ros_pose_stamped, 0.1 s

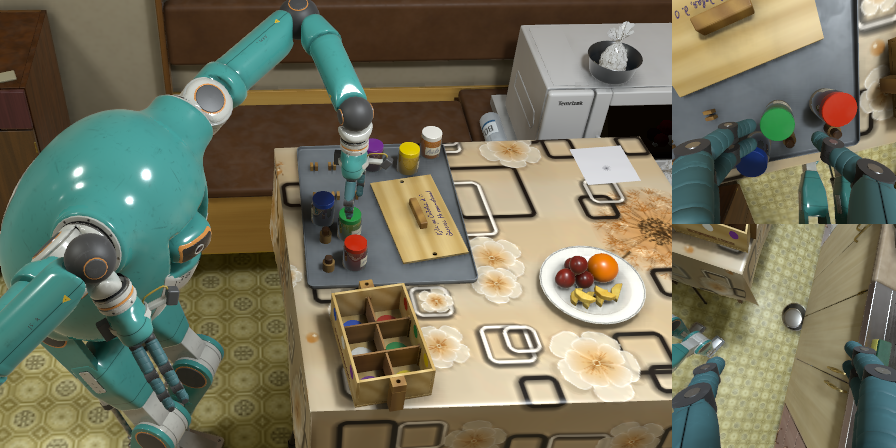R 286 -377 1083, 39 -1 -92, 62 -73 28, 126, tips 0 -75 146, 12 74 147, -12 74 147. L 384 319 871, 2 -3 -100, 15 -99 3, 60, tips 0 39 146, 12 -38 147, -12 -38 147. Base. Camera 770 -1122 2241, -20 69 -70, 95 31 3
right_pose: {position: {x: 0.2855, y: -0.3770, z: 1.0829}, orientation: {x: 0.912, y: 0.358, z: 0.184, w: 0.080}}
right_gripper: {position: 0.1261}
right_thumb: {thumb_x: 0.0000, thumb_y: -0.0749, thumb_z: 0.1456}
right_index: {index_x: 0.0115, index_y: 0.0736, index_z: 0.1467}
right_middle: {middle_x: -0.0115, middle_y: 0.0736, middle_z: 0.1467}
left_pose: {position: {x: 0.3840, y: 0.3192, z: 0.8709}, orientation: {x: 0.997, y: 0.076, z: 0.011, w: 0.016}}
left_gripper: {position: 0.0597}
left_thumb: {thumb_x: 0.0000, thumb_y: 0.0389, thumb_z: 0.1457}
left_index: {index_x: 0.0115, index_y: -0.0381, index_z: 0.1466}
left_middle: {middle_x: -0.0115, middle_y: -0.0377, middle_z: 0.1469}
base: {forward: 0.0000, left: 0.0000, turn_left: 0.000}

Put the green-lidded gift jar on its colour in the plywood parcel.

right_pose: {position: {x: 0.2860, y: -0.3772, z: 1.0827}, orientation: {x: 0.912, y: 0.358, z: 0.184, w: 0.080}}
left_pose: {position: {x: 0.3801, y: 0.3257, z: 0.8537}, orientation: {x: 0.997, y: 0.071, z: 0.004, w: 0.016}}
left_gripper: {position: 0.0601}
left_thumb: {thumb_x: 0.0000, thumb_y: 0.0392, thumb_z: 0.1457}
left_index: {index_x: 0.0115, index_y: -0.0379, index_z: 0.1464}
left_middle: {middle_x: -0.0115, middle_y: -0.0380, middle_z: 0.1469}
base: {forward: -0.0002, left: -0.0001, turn_left: 0.000}
